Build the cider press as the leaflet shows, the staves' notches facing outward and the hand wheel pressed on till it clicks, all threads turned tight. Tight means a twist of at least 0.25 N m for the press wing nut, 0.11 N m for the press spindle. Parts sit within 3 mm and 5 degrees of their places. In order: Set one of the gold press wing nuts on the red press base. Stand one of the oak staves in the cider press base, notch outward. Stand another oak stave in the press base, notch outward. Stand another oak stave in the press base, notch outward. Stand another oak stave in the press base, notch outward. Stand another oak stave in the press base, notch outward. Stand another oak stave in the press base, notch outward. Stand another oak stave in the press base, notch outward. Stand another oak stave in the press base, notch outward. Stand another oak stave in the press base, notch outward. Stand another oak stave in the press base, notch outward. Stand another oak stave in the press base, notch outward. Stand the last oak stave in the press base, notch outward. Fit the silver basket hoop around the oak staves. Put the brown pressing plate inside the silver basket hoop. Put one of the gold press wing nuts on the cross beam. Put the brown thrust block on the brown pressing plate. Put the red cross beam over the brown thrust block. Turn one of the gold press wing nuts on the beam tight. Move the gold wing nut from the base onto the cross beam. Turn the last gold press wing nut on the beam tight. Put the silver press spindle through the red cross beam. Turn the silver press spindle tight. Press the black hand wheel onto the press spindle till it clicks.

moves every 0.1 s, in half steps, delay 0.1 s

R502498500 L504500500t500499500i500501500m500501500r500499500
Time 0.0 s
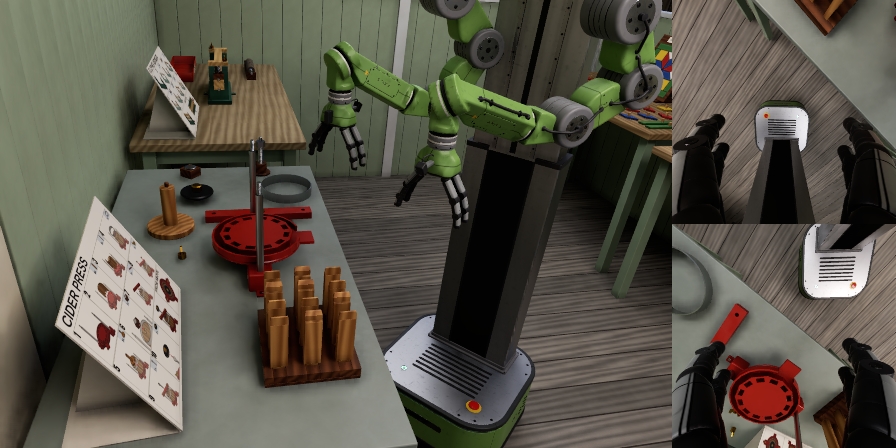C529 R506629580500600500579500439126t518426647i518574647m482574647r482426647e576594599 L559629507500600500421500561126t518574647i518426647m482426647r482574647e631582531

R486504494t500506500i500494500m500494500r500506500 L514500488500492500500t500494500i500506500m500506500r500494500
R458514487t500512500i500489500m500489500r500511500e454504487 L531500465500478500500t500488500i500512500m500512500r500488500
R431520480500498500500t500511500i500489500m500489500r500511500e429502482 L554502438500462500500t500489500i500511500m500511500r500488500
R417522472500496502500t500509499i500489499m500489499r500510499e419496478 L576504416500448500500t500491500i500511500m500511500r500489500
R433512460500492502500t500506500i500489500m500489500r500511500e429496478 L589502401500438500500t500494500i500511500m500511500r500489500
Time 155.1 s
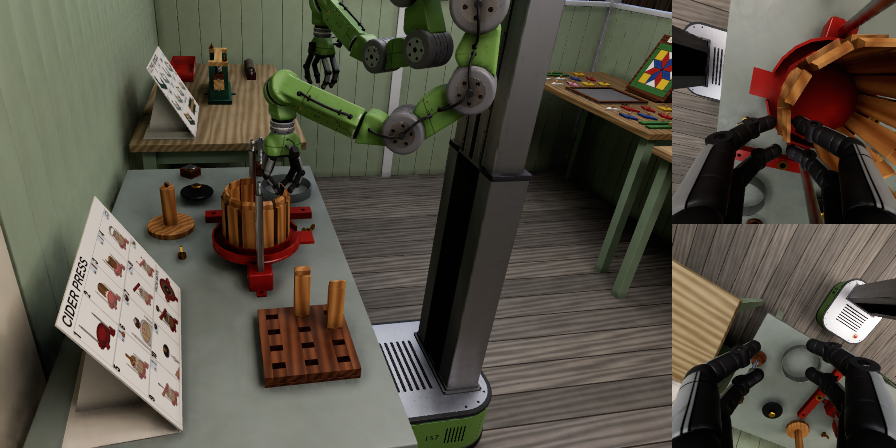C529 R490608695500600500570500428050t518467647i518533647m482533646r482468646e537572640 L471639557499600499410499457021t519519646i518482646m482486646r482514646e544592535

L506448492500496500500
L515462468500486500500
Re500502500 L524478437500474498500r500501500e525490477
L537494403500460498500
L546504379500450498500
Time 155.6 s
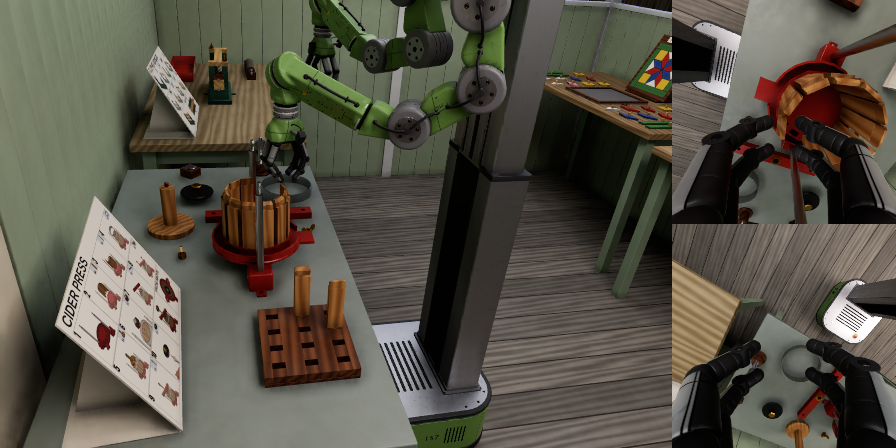C529 R490608695500600500570500428050t518467647i518533647m482533646r482468646e537572640 L474631548500600500416500445022t519519646i518481646m482481646r482518646e546589533

L552512368500444500500
L552514368500444500500
L552520368500444498500
L550524368498444498500
L550526368498442498500
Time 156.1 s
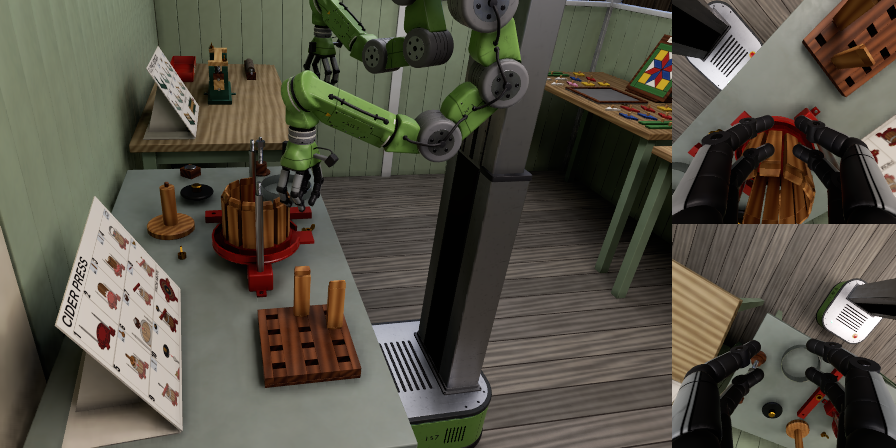C529 R490608695500600500570500428050t518467647i518533647m482533646r482468646e537572640 L486634515500600501451501413022t519519646i518481646m482481646r482519646e559592525

L550526368498442498500
L550528368498444498500
L550528368498444498500
L548528376498448500500
L543526391498454500500
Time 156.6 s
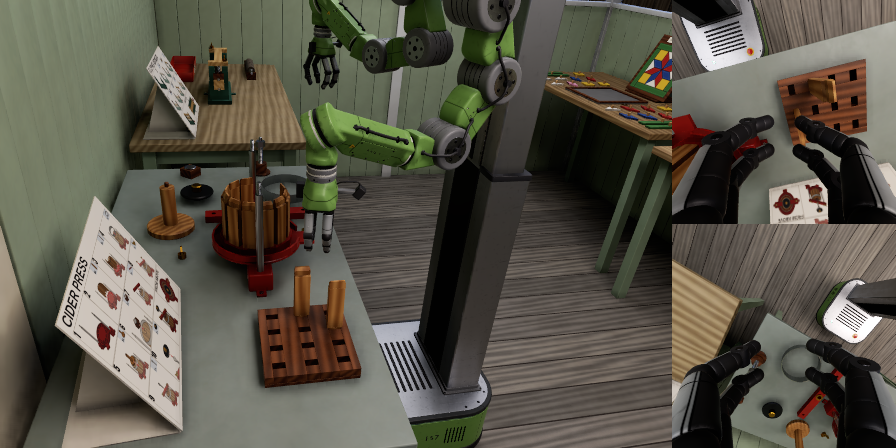C529 R490608695500600500570500428050t518467647i518533647m482533646r482468646e536572640 L498641482500600502499502400022t519519646i518481646m482481646r482519646e563595521

L530528423498466500500
L519534453496480498500
L509544480496492500500
L504552494498496500500
L502550500
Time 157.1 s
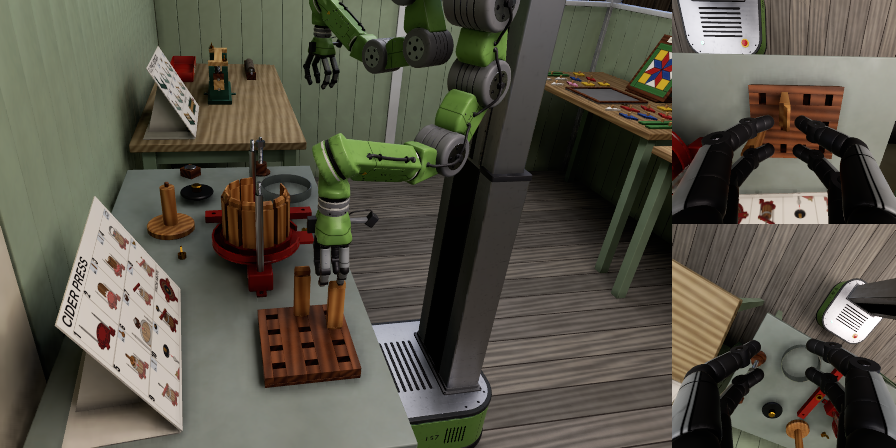C529 R490608695500600500570500428050t518467647i518533647m482533646r482468646e537572640 L504651468500600501520501402022t519519646i518481646m482481646r482519646e561598517

L502542500
L502524500
hold
hold
hold
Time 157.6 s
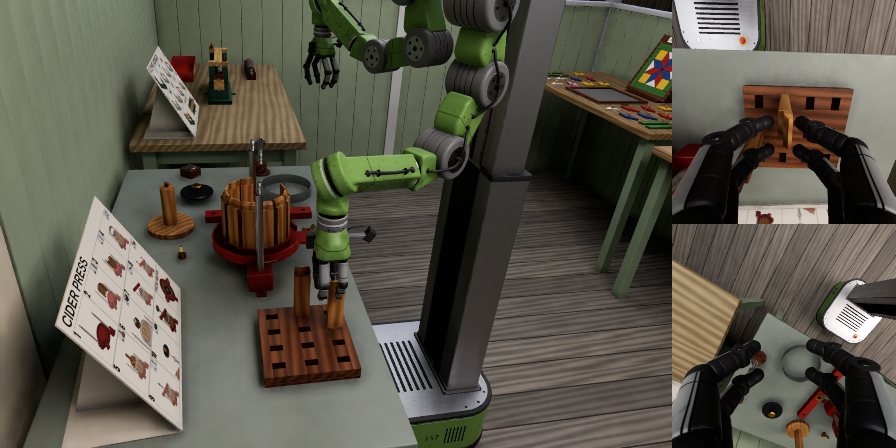C529 R490608695500600500570500428050t518467647i518533647m482533646r482468646e537572640 L504658468500600501521500402022t519519646i518481646m482481646r482519646e562600518

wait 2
L504498500t499499500i500502500m500502500r500498500
Lt499496500i500504500m500504500r500496500
Lm500504500
Lt500497500i500504500m500504500r500496500
Lt500497500i500504500m500504500r500496500
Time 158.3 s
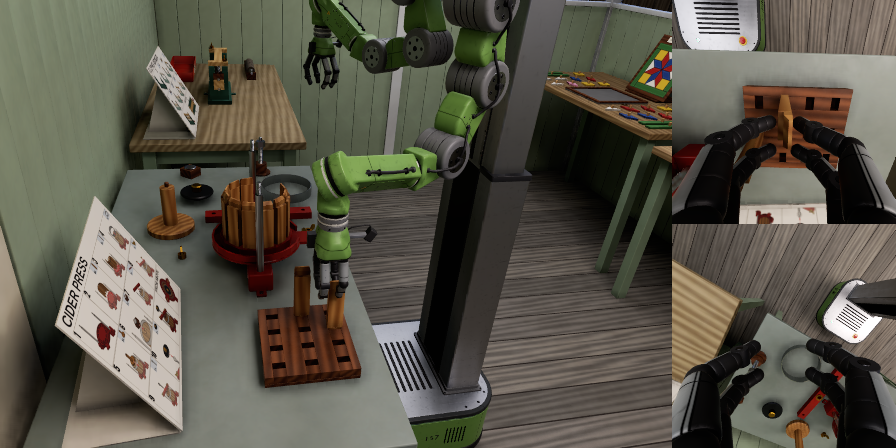C529 R490608695500600500570500428050t518467647i518533647m482533646r482468646e537572640 L504658468500600500521500402016t518516646i518484646m482484646r482516646e562600518

Lt500497500i500504500m500504500r500496500
Lt500496500i500504500m500505500r500496500
Lt500502500i500499500m500505500r500496500
Lm500505500r500496500
Lm500505500r500496500
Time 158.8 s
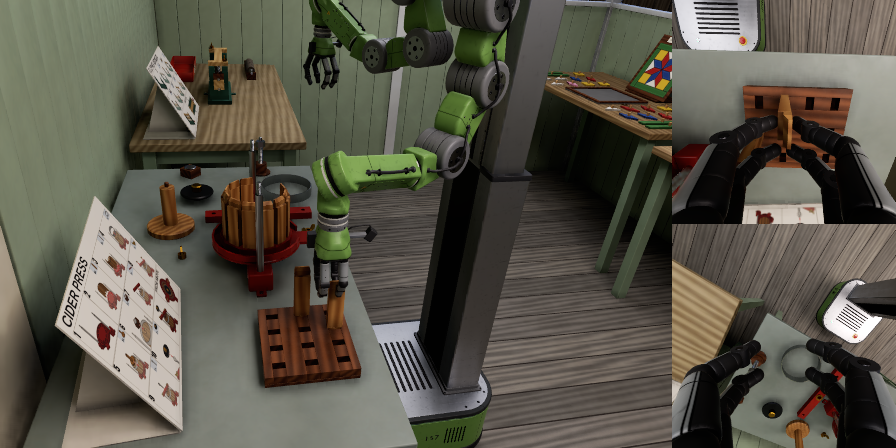C529 R490608695500600500570500428050t518467647i518533647m482533646r482468646e537572640 L504658468500600500521500402012t518514647i518486647m482490646r482510646e562600518

Lm500504500r500496500
Lt500497499i500505498m500504498r500497498
Lt500490497i500514495m500513494r500487494
Lt500496500i500504500m500502500r500497500
Lt500497499i500505498m500507497r500493498
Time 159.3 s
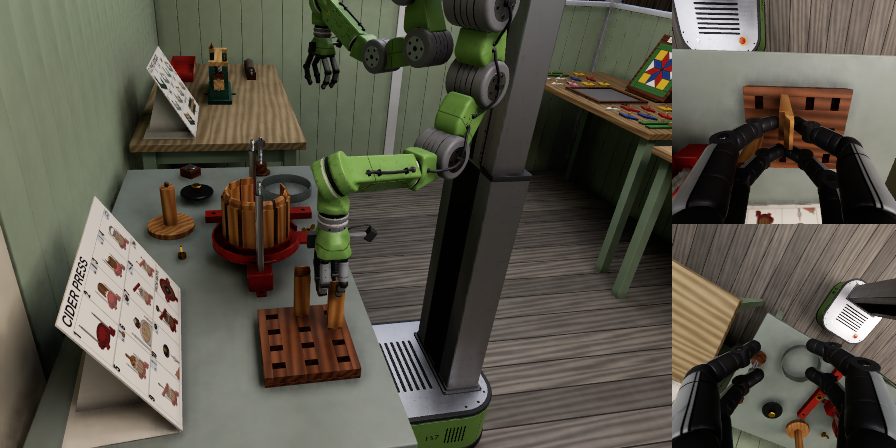C529 R490608695500600500570500428050t518467647i518533647m482533646r482468646e537572640 L504658468500600500521500402010t518514646i518488646m482495646r482507646e562600518

Lt500491496i500515494m500516492r500485493
Lt500485492i500523488m500525485r500476486
hold
L502494500t500484493i500523488m500525486r500476486
L502474500m500524486
L502454500
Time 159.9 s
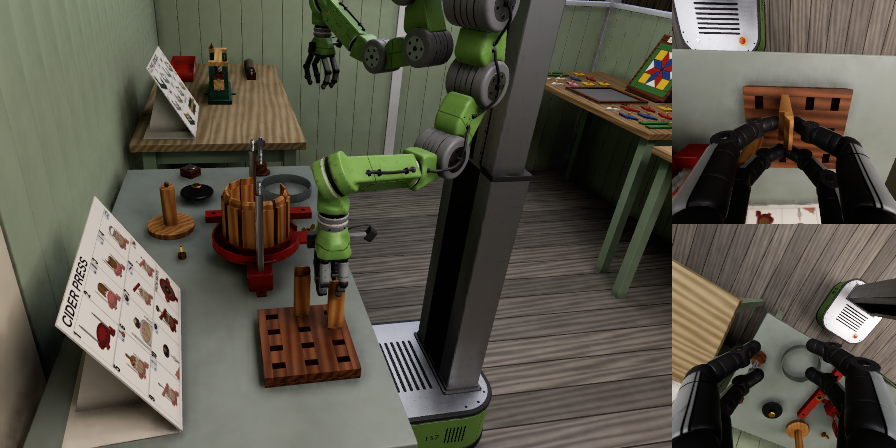C529 R490608695500600500570500428050t518467647i518533647m482533646r482468646e537572640 L504658468500600500521500402008t518513646i518489646m482496646r482506646e562600518

L500448504500502500500
L494454514
L483458545500508500500
L472458575500512500500
L463462603500518500500
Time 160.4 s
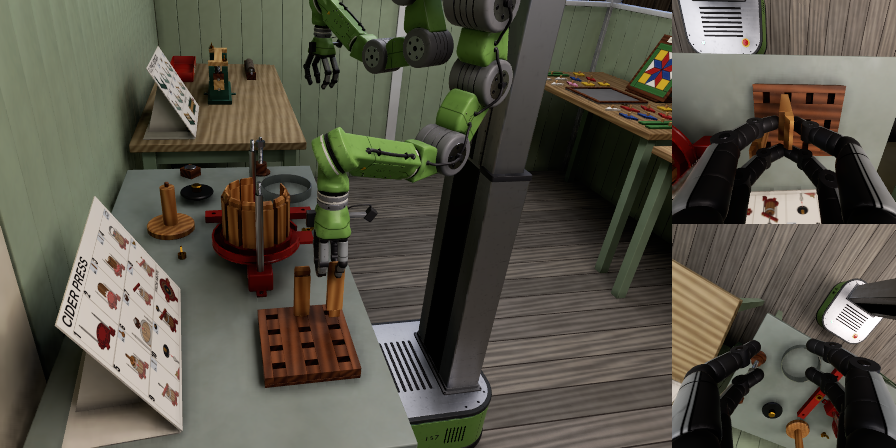C529 R490608695500600500570500428050t518467647i518533647m482533646r482468646e537572640 L502646472500600500518500402008t518513646i518489646m482496646r482506646e562597519

L458464621502520500500
L458468629502522500500
L462472631502522500500
L466476633502522500500
L468478635502524500500
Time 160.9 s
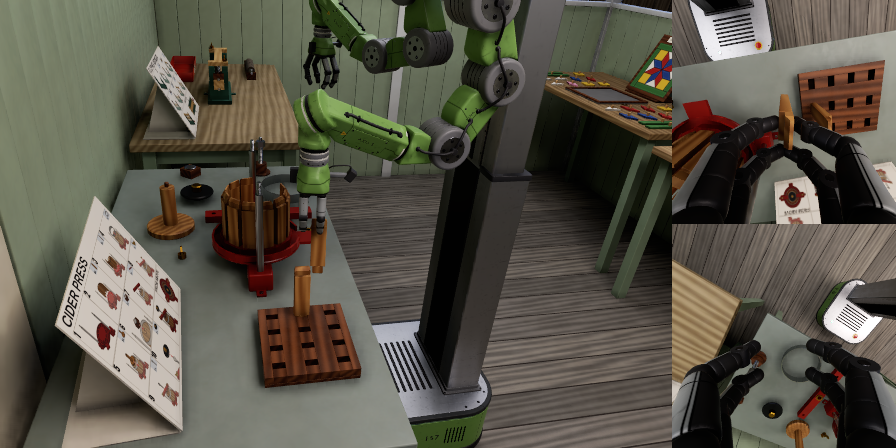C529 R490608695500600500570500428050t518467647i518533647m482533646r482468646e536572640 L492638502500600499501499400008t518513646i518489646m482496646r482506646e563596524

L472480637502524500500
L476482635502524500500
L478484637504524500500
L476486637504526500500
L470492635502528500500
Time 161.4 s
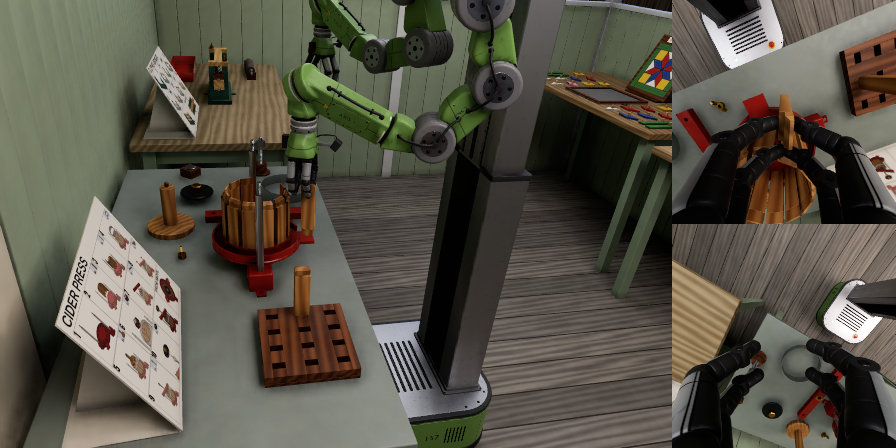C529 R490608695500600500570500428050t518467647i518533647m482533646r482468646e536572640 L485633536501600499480499402008t518513646i518489646m482496646r482506646e557594528

L460498627502528502500
L443506606504528502500
L432514576504528502500
L431520536502526500500
L438522504502524502500
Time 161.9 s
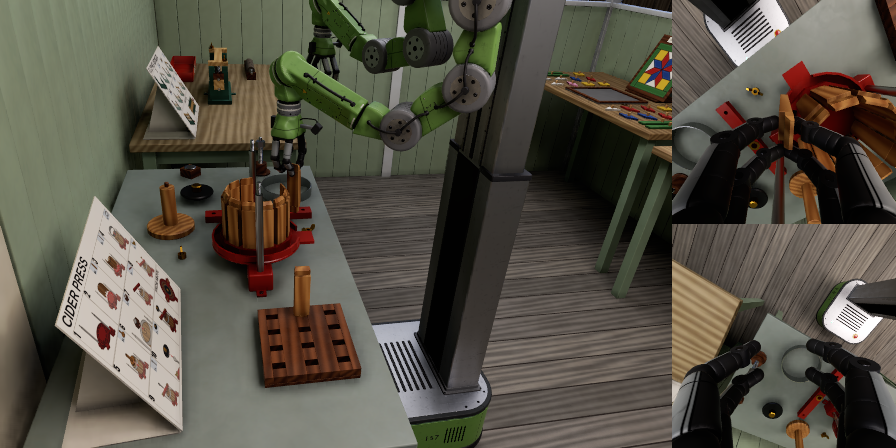C529 R490608695500600500570500428050t518467647i518533647m482533646r482468646e537572640 L472634565501600499457499410008t518513646i518489646m482496646r482506646e541592538

L455518483502518502500
L473514479502512502500
L490506484
hold
hold
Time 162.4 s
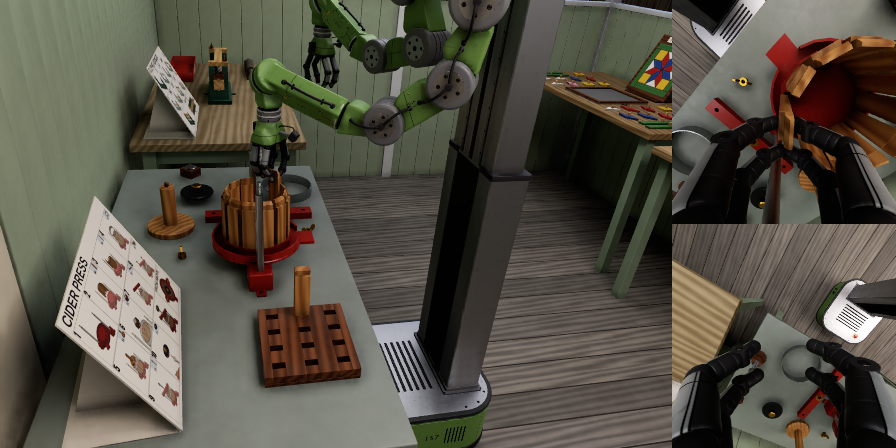C529 R490608695500600500570500428050t518467647i518533647m482533646r482468646e537572640 L462638564501600500445500417008t518513646i518489646m482496646r482506646e533590540

L502498498500500502500
hold
hold
hold
hold
L502500496500498500500
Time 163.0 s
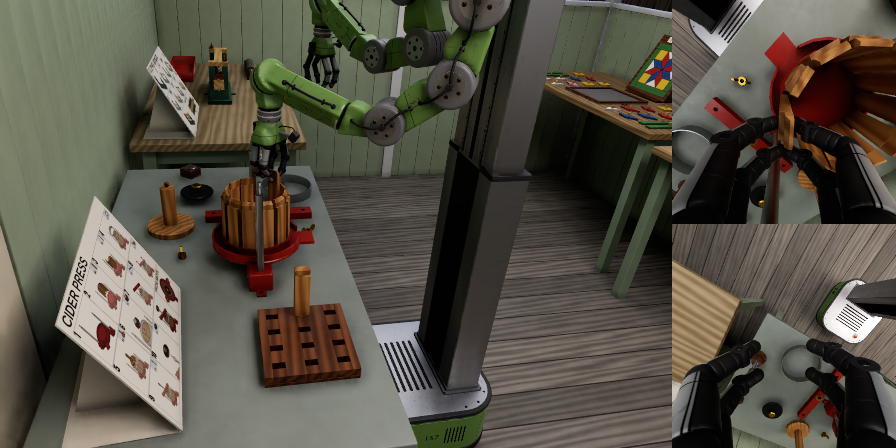C529 R490608695500600500570500428050t518467647i518533647m482533646r482468646e537572640 L462638564500600500445500417008t518513646i518489646m482496646r482506646e534590539

L504500494
L504500492500498500500
L504500490
L504502490500498500500
L504502492
